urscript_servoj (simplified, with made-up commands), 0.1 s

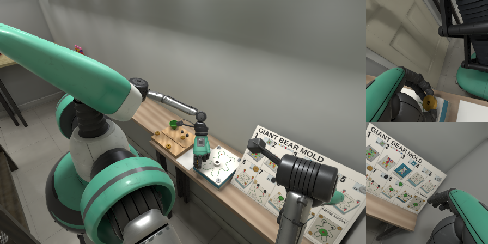R joints 2 66 46 128 79 -106 20, 338 -401 369, 0 0 -100, 100 0 0, 96, tips 15 -12 123, 21 106 124, 4 106 125, -13 107 122, -28 104 102. L joints 82 36 -101 90 120 -65 -85, 393 50 67, 0 0 -100, 60 80 0, 21, tips 15 -30 124, 24 -66 125, 6 -65 125, -10 -43 56, -22 -42 51. Torso joints 347. Base. Camera -12 -479 810, 42 68 -60, 83 -55 -3
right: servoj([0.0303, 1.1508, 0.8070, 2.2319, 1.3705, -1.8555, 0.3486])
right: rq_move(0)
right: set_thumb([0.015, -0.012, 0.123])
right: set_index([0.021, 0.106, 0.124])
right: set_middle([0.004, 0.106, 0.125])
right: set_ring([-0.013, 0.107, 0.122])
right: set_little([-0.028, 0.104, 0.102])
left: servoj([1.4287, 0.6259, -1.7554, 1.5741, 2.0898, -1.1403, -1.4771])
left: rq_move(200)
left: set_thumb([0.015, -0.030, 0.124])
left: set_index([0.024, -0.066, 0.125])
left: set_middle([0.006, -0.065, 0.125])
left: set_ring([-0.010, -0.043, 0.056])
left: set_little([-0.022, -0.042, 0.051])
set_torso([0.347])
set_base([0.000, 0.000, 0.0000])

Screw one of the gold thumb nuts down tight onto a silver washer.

right: servoj([0.0303, 1.1496, 0.8088, 2.2324, 1.3709, -1.8570, 0.3481])
left: servoj([1.4415, 0.4428, -1.7639, 1.3866, 2.1012, -1.4514, -1.8905])
left: rq_move(240)
left: set_thumb([0.014, -0.035, 0.123])
left: set_index([0.024, -0.063, 0.124])
left: set_middle([0.006, -0.061, 0.124])
left: set_little([-0.021, -0.041, 0.051])
